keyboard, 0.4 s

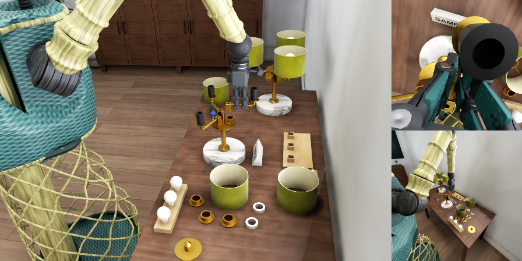R 122 672 1232, 0 100 0, -22 0 -98, 9. Base. Camera 937, -4 53 84, 100 7 0

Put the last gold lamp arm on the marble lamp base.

> a25 s3 x9
